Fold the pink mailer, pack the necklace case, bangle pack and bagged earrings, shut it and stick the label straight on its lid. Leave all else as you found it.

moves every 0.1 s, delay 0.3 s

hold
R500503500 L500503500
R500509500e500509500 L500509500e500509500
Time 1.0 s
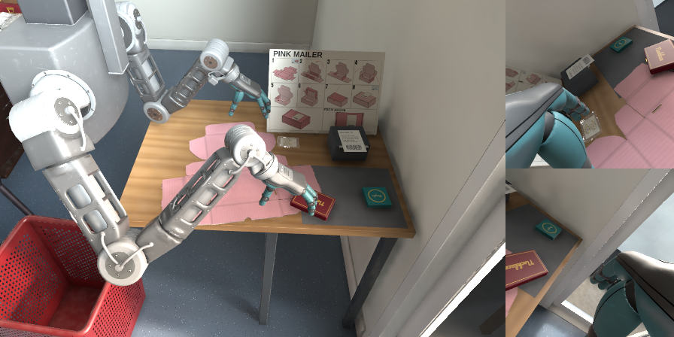C545 R521673393500600500600500497096t515488623i521606624m504606625r487607622e432674354 L498677493500600500400500503096t515512623i521394624m504394625r487393622e417693523

R500516500e501516500 L500515500e501517500
R500517500e501518500 L500516500e502519499
R500510500e501511500 L500510500e501511499
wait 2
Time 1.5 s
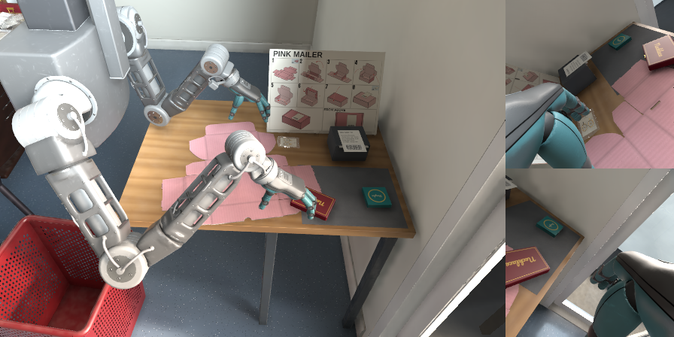C545 R521677393500600500600500497096t515488623i521606624m504606625r487607622e432678354 L498682493500600500400500502096t515512623i521394624m504394625r487393622e417696523

hold
hold
R510503511500490500500
R521505522500479500500
R527505528500474500500
R528505528500474500500
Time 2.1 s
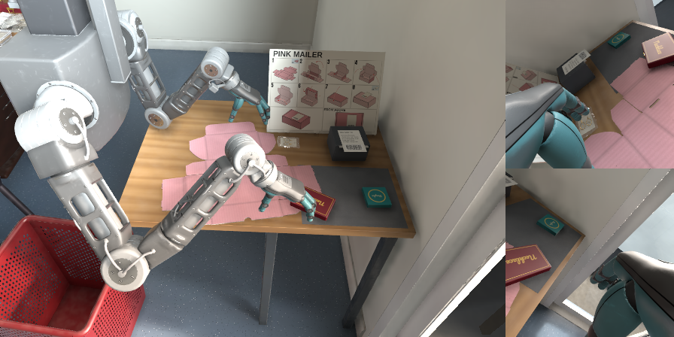C545 R521679393500600500600500499096t515488623i521606624m504606625r487607622e432681354 L498683493500600500400500502096t515512623i521394624m504394625r487393622e417699522

R527505528500474500500
R526505527500474499500
R526505527501474499500
R526506527501474500500
R526506528500474500500
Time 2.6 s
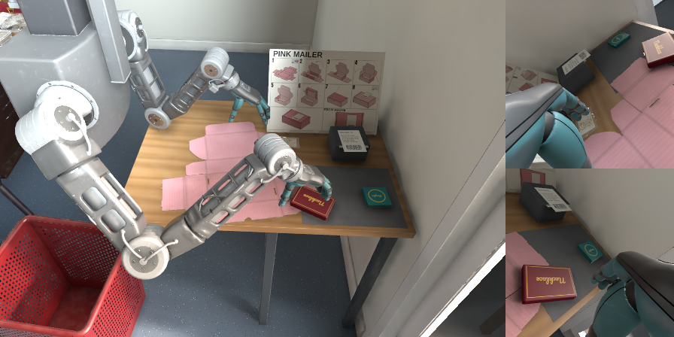C545 R536682409500600499588501548096t515488623i521606624m504606625r487607622e445675361 L498683493500600500400500502096t515512623i521394624m504394625r487393622e417699522

R526506528500474499500
R524508525501476499500
R520514521500480500500
R513525513500487500500
R506533506500494499500
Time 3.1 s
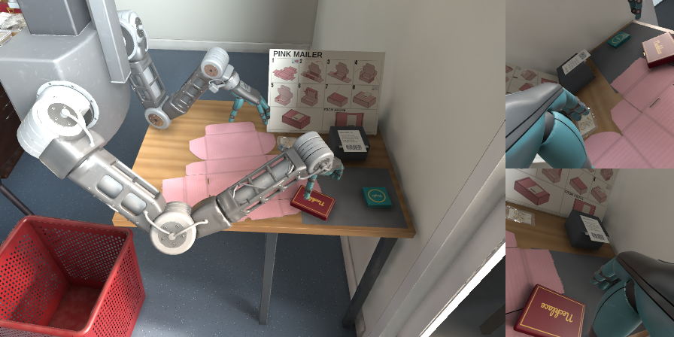C545 R548685422500600500560500580096t515488623i521606624m504606625r487607622e456668369 L498683493500600501400500502096t515512623i521394624m504394625r487393622e417699522

R500526501
hold
hold
hold
hold
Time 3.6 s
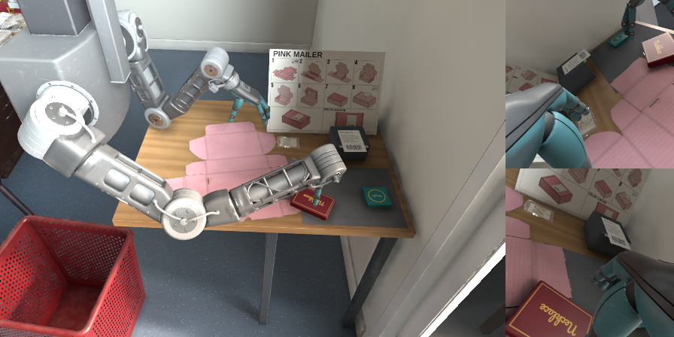C545 R552697427500600500547500588096t515488623i521606624m504606625r487607622e461665377 L497683493500600500400500502096t515512623i521394624m504394625r487393622e417699522

R493512503500500501500
R487524506
R487530506
R492527504
R498523502
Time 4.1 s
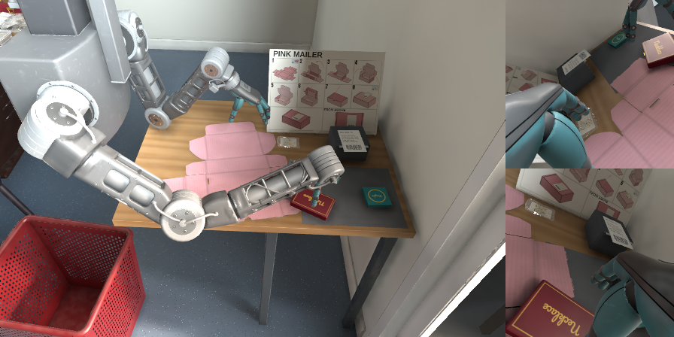C545 R551700428500600500547500588096t515488623i521606624m504606625r487607622e460666377 L498683492500600500400500502096t515512623i521394624m504394625r487393622e417699522

R500518501
R500510500
hold
hold
hold
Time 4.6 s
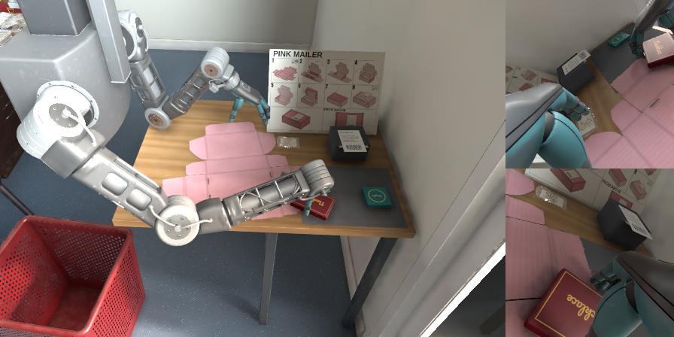C545 R548712430499600500547500588096t515488623i521606624m504606625r487607622e456672377 L498683493500600500400500502096t515512623i521394624m504394625r487393622e417699522

hold
Rt500505501i500495501m500495500r500495500
hold
Ri500493501m500495500r500495500
Rt500506500i500494500m500495500r500495500
Rt500506500i500495500m500495500r500495500
Rt500506500i500496500m500495500r500495500
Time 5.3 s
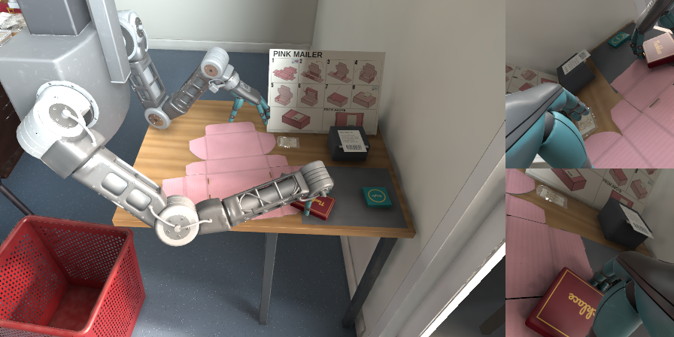C545 R548712429500600500547500588093t515493624i521600625m504602625r488602622e456672377 L498683493500600500400500502096t515512623i521394624m504394625r487393622e417699522

Rt500501500i500495500m500495500r500495500
Ri500499500m500495500r500495500
Ri500501500m500495500r500495500
Rm500495500r500495500
Rt500511501i500495500m500499500r500499500
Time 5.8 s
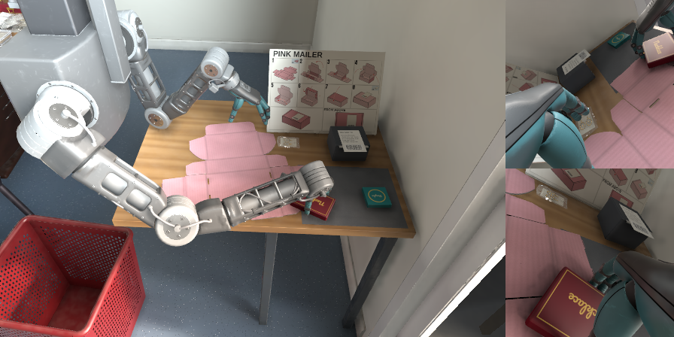C545 R548712429500600500547500588083t515496624i521594625m504594625r488594622e456672377 L498683493500600500400500502096t515512623i521394624m504394625r487393622e417699522

Rt500521502i500489501m500497500r500498500
Rt500528501i500486501m500495500r500497500
Rt500525501m500493500
Ri500486501m500492500
hold
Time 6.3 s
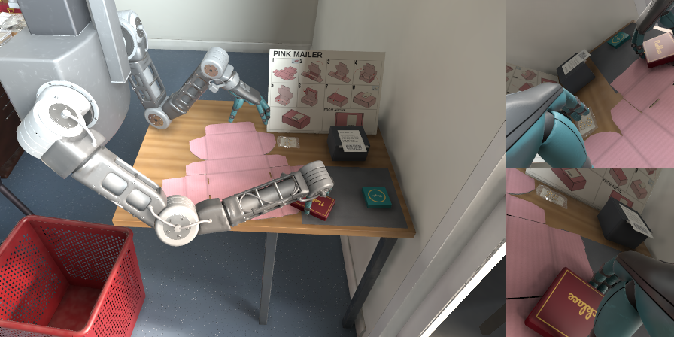C545 R548712429500600500547500588079t516499625i521593626m504593625r487593621e456672377 L498683493500600500400500502096t515512623i521394624m504394625r487393622e417699522

Rt499524500
R500499500
R502493501500502500500
R505486501500505500500
R512482503500512500500
R517484504500519500500
R519490505500523499500
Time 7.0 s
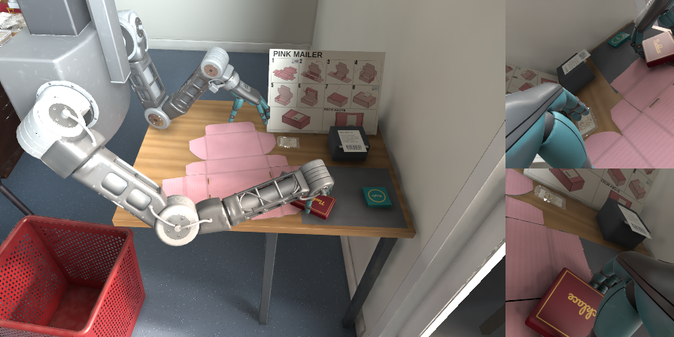C545 R548710430499600500548500587079t515499625i521593626m504593625r487593621e456672377 L498683493500600500400500502096t515512623i521394624m504394625r487393622e417699522

R518496505500524499500
R517500504500525499500
R517501505500525499500
R517502505500525500500
R516502505500525500500
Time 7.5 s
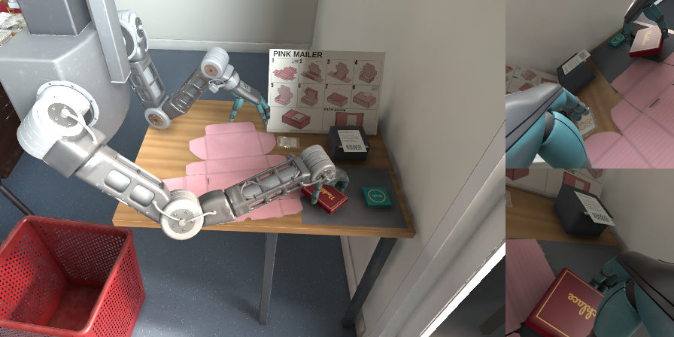C545 R558705432500600500579500561079t515499625i521593626m504593625r487593621e458670382 L498683493500600500400500502096t515512623i521394624m504394625r487393622e417699522

R516502504500525499500
R516502504500524499500
R516503504499522499500
R515505504499520500500
R512509503500514500500
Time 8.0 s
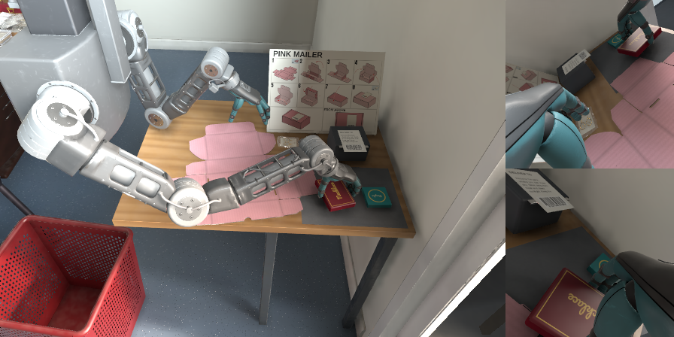C545 R566706434500600501597500524079t515499625i521593626m504593625r487593621e460669389 L498683493500600500400500502096t515512623i521394624m504394625r487393622e417699522

R508512502500508500500
R505513500499504499500e504494503
R502510501500502499500e504496498
R501506500
R501501500500500500500
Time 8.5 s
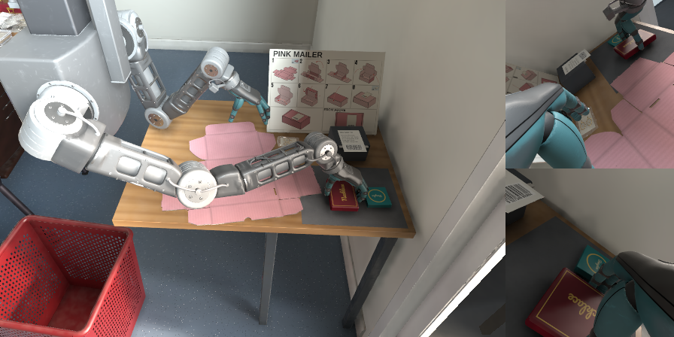C545 R572711436500600500600500498079t515499625i521593626m504593625r487593621e464663399 L498683493500600500400500502096t515512623i521394624m504394625r487393622e417699522

hold
hold
Rt499523500i499487500r501495501
R499501500
hold
R500502500
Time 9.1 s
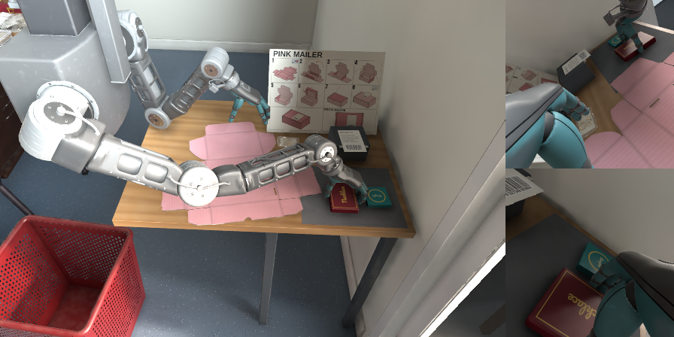C545 R572712436500600500600500497079t515499625i521593626m504593625r487593621e465662398 L498683493500600500400500502096t515512623i521394624m504394625r487393622e417699522

Rm501493499r500497500
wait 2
Rt500512501i500494500m500497500r500498500
Rt500499500i500499500m500500501r500500501
Rt500498500i500502500m500502500r500502500
Rt500496500i500504500m500504500r500504500
Rt500494500i500507501m500510500r500509500
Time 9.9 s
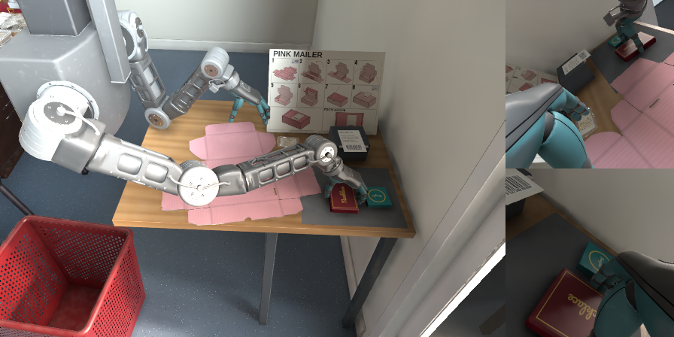C545 R572713436500600500600500497080t515497624i521593625m504593625r488593622e465662398 L498683493500600500400500502096t515512623i521394624m504394625r487393622e417699522

Rt500494499
Rt500498500i500505500m500505500r500506500
hold
hold
hold
R500490500t500497499i500504499m500504500r500504499
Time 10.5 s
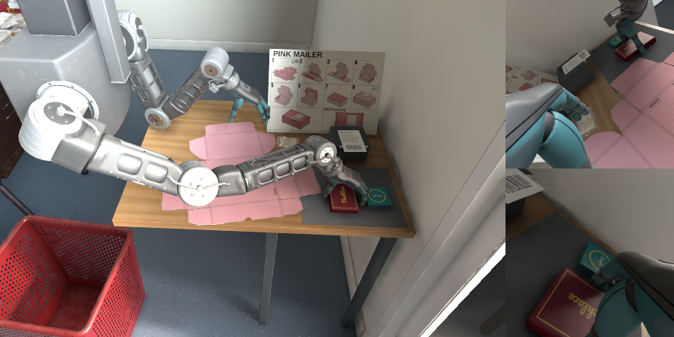C545 R572713436500600500600500497096t515490624i521601626m504603626r488603622e465662398 L498683493500600500400500502096t515512623i521394624m504394625r487393622e417699522

R500480500
R499472499500498500500
R497471498500494500500r500501500
R492479496500487500500
R487490494500480500500
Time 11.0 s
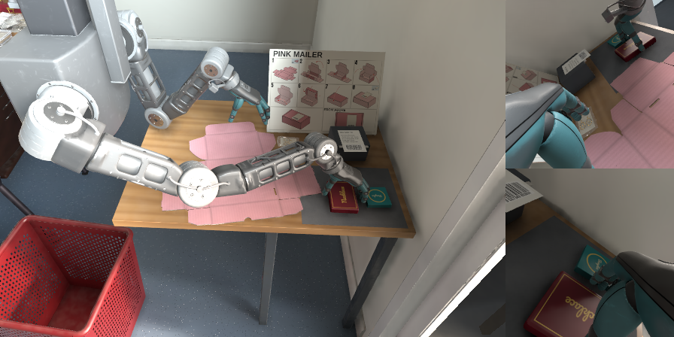C545 R572708436500600500600500497096t515489623i521605624m504606626r487607621e465662397 L498683493500600500400500502096t515512623i521394624m504394625r487393622e417699522

R485498492500476501500
R485498492501474500500
R485498493501474500500
R484499493501474500500
R484500493500474501500
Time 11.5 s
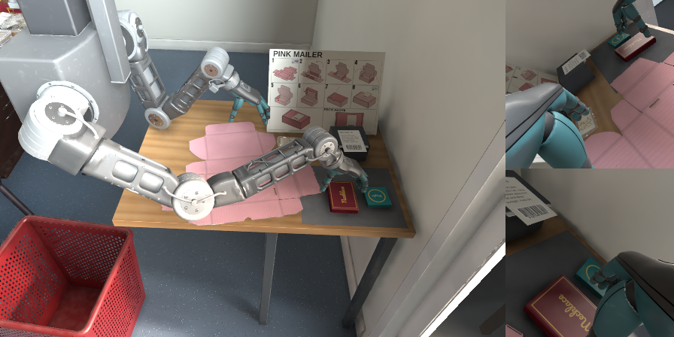C545 R567700433500600500596500528096t515488623i521605624m504607626r487607621e462666386 L497683493500600500400500502096t515512623i521394624m504394625r487393622e417699522

R485499492500474500500
R485498492500474500500
R485499492501473501500
R484499493501473501500
R484499492500474500500
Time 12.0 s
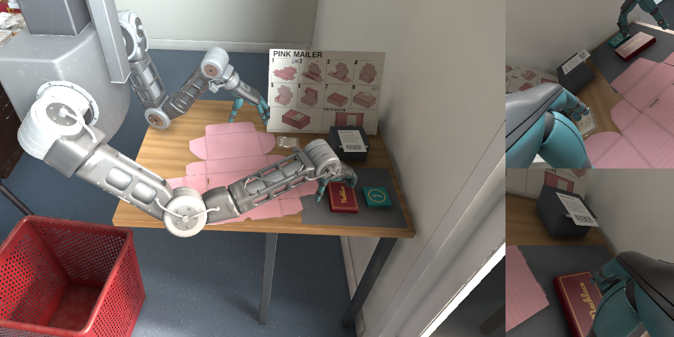C545 R559699429501600501573499569096t515488623i521605624m504607626r487607621e460667378 L498683493500600500400500502096t515512623i521394624m504394625r487393622e417699522

R485499492500474500500
R485499492500474501500
R485499493500474500500
R485499494500476500500
R490499496500484501500
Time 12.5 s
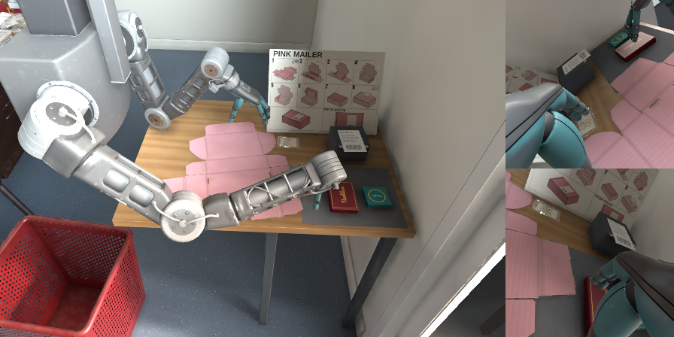C545 R551699426501600501537499593096t515488623i521605624m504607626r487607621e461665375 L498683493500600500400500502096t515512623i521394624m504394625r487393622e417699522

hold
R500500500
hold
hold
Rr500498501
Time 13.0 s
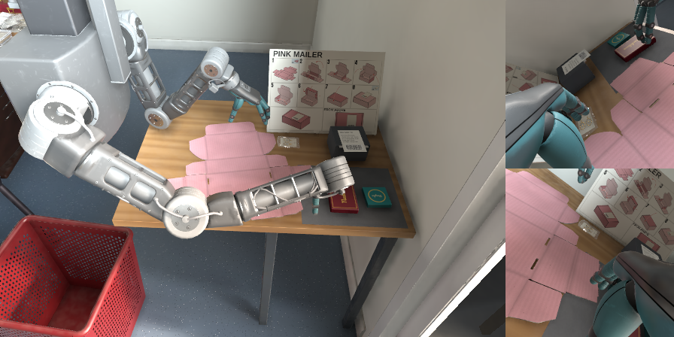C545 R546699423500600502505498600096t515488623i521605624m504607626r487607621e463661375 L498683493500600500400500502096t515512623i521394624m504394625r487393622e417699522

Ri501501500m501500500r500478501
Ri502501500r501446486
Ri503501500m502500500r502439460
Ri502500500r502458446
Rr502485459
hold
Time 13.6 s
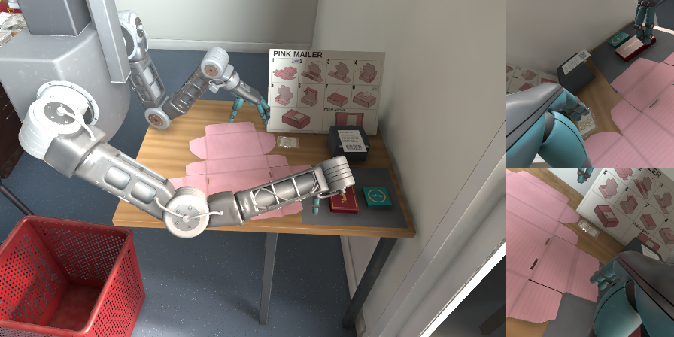C545 R546699423500600501505499600096t515488623i522606624m505606626r488567617e463661375 L498683493500600500400500502096t515512623i521394624m504394625r487393622e417699522

Rr500500495
hold
hold
hold
B494500503
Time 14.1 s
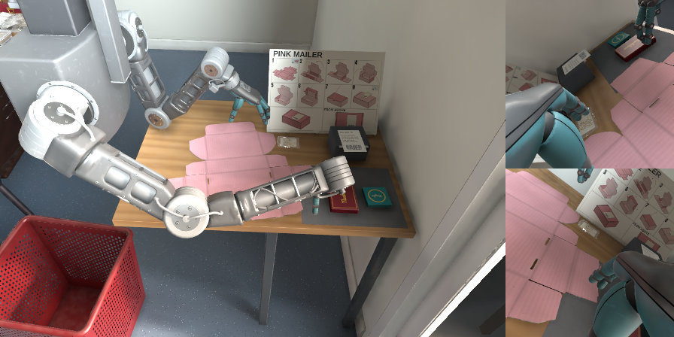C545 R546699423500600501505499600096t515488623i524606624m506606626r490540567e463661375 L498683493500600500400500502096t515512623i521394624m504394625r487393622e417699522

B482500510
B468500518
B456501525
B446502530
B439502534
B436504536
B436506537
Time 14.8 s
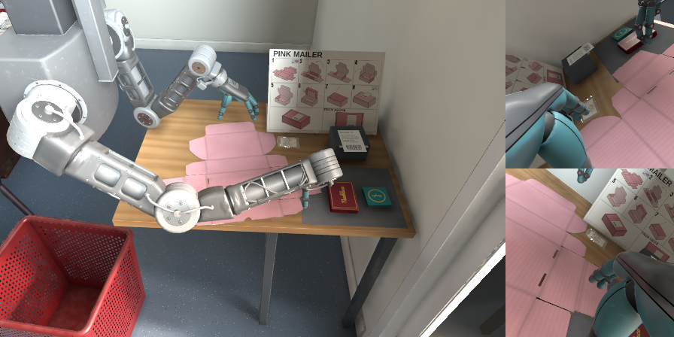C545 R536698430499600501500499600096t515488623i524606624m506606626r490540567e455661380 L485683498500600500400500498096t515512623i521394624m504394625r487393622e402699524

B440508535
B447508531
B457507525
B468506518
L503499499 B481505511
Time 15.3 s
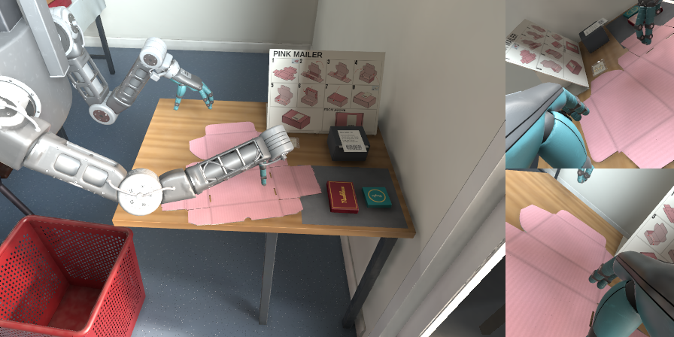C545 R501699454499600501486499599096t515488623i524606624m506606626r490540567e428661393 L442684514500600500401500484096t515512623i521394624m504394625r487393622e354699528

hold
hold
hold
hold
hold
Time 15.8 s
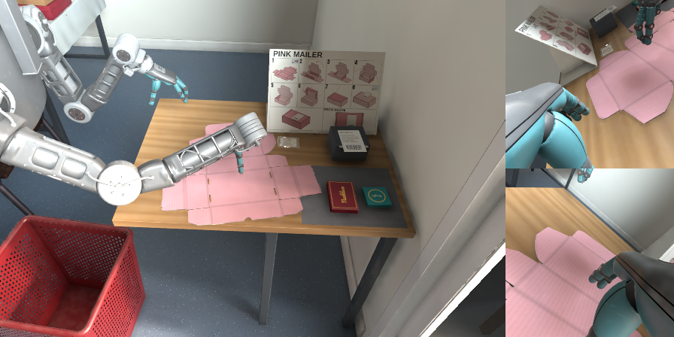C545 R489699463499600501482499598096t515488623i524606624m506606626r490540567e421661397 L427683519500600500402500479096t515512623i521394624m504394625r487393622e342699529

hold
hold
hold
hold
hold
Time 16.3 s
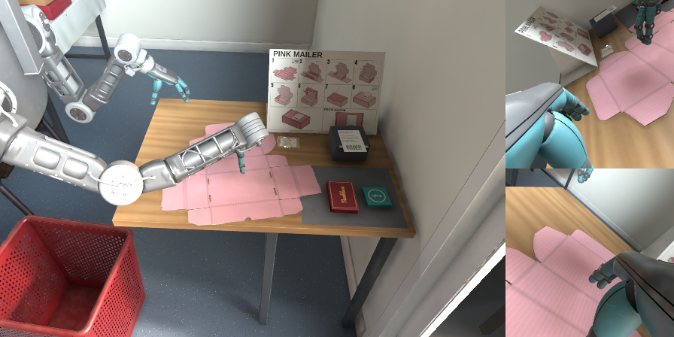C545 R490699462499600501482499598096t515488623i524606624m506606626r490540567e421661397 L427683519500600500402500479096t515512623i521394624m504394625r487393622e342699529

hold
hold
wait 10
R499513497
R498526494500501500500
R498532493
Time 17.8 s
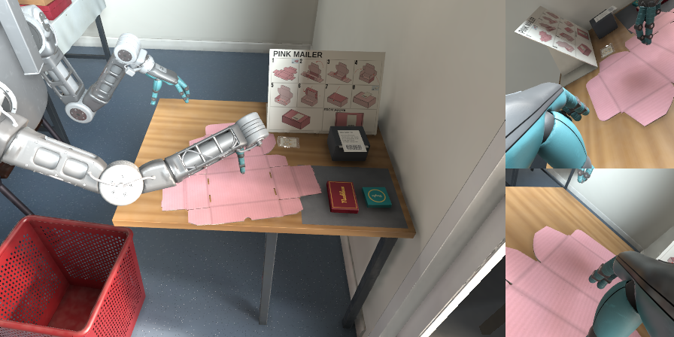C545 R490699462499600501482499598096t515488623i524606624m506606626r490540567e421661397 L427683519500600500402500479096t515512623i521394624m504394625r487393622e342699529

R499527495
R500520498
R500514500
R499508500
hold
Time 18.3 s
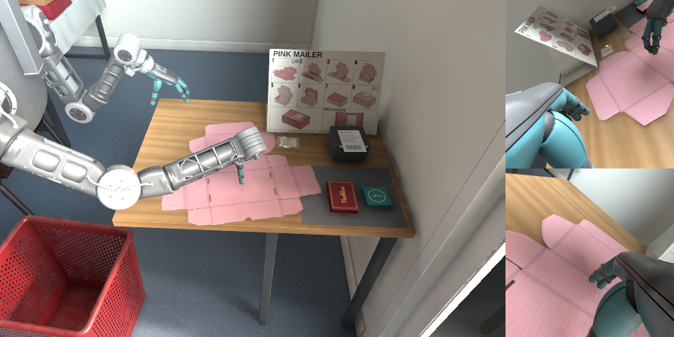C545 R490711460499600501483498598096t515488623i524606624m506606626r490540567e418665397 L427683519500600500402500479096t515512623i521394624m504394625r487393622e342699529

hold
hold
hold
R500502500
R500503500
R499504500m500499500
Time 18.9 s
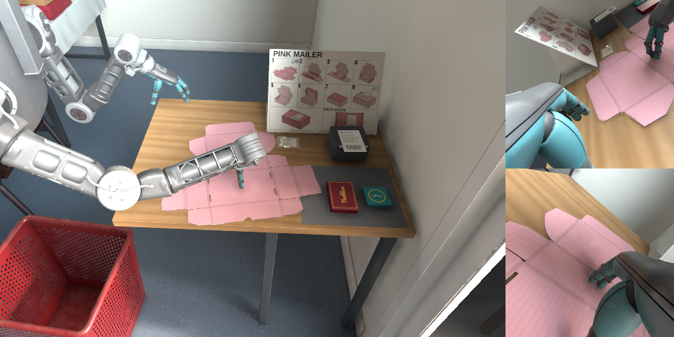C545 R490713460499600502483498598096t515488623i524606624m506607625r490540567e418666397 L428683519500600500402500479096t515512623i521394624m504394625r487393622e342699529

R499504500
R496504501
R492504503499500500500
R487504505t501500500
R481504507
R476504508t501501500
R471505510m502500501
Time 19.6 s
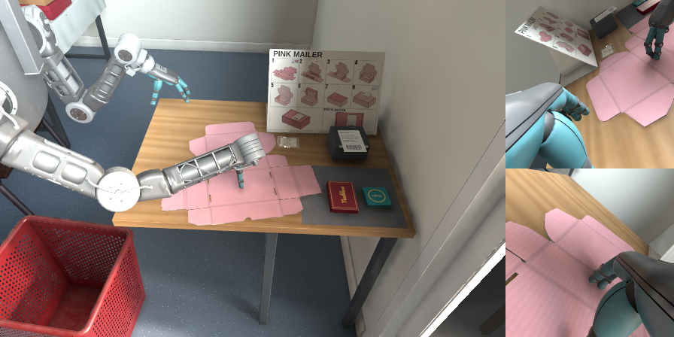C545 R488713461500600503483497598096t514487623i524606624m505606625r490540567e416668396 L428683519500600500402500479096t515512623i521394624m504394625r487393622e342699529

R468505512m502501501
R465505513499499501500
R464505513
R465505513m502502500
R469504512499499501500t502501500m502503500
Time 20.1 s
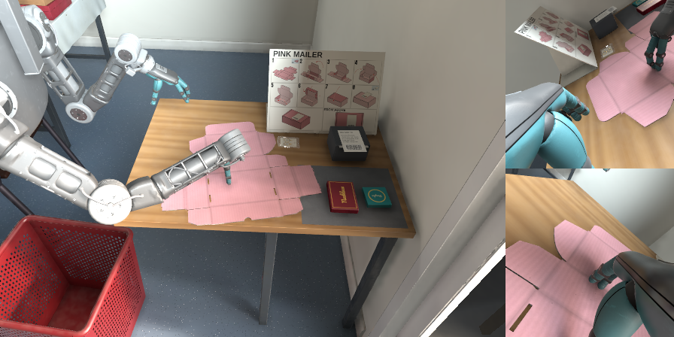C545 R476713465500600503483497599096t515488623i524606624m506605625r490540567e409676391 L428683519500600500402500479096t515512623i521394624m504394625r487393622e342699529

R474504510
R479505508m502504500
R483504506499499501500t502502500
R487504504t502503501
R492505502499499501500t502503501m501503499
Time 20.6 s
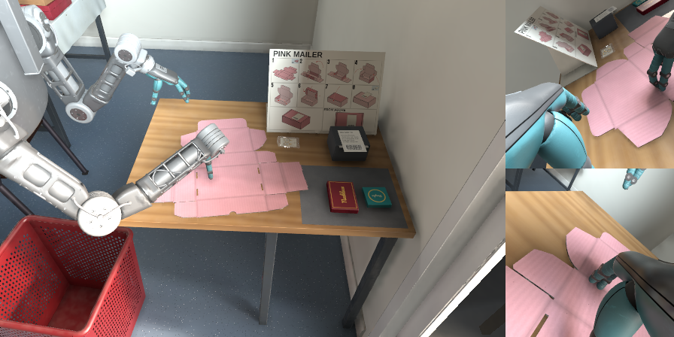C545 R462714471500600503482497598096t515488622i524606624m506605626r490540567e403681388 L428683519500600500402500479096t515512623i521394624m504394625r487393622e342699529

hold
hold
Rt502503501
hold
hold
